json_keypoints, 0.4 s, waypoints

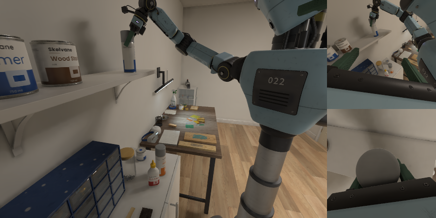R 420 -558 768, 49 -18 -85, -36 -93 0, 65. L 275 67 826, 10 -97 -22, -90 1 -43, 110. Camera 656 234 708, -46 -82 -34, -87 49 -1
{"right": {"points": [360.8, -536.3, 870.6, 434.8, -518.7, 768.5, 404.5, -598.1, 768.2]}, "left": {"points": [263.8, 183.5, 852.8, 216.6, 67.5, 798.4, 334.0, 66.4, 854.2]}}

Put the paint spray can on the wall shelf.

{"right": {"points": [359.9, -535.7, 870.4, 437.1, -510.7, 768.6, 401.1, -605.1, 768.2]}, "left": {"points": [263.0, 184.2, 853.0, 215.8, 68.2, 798.6, 333.2, 67.1, 854.4]}}
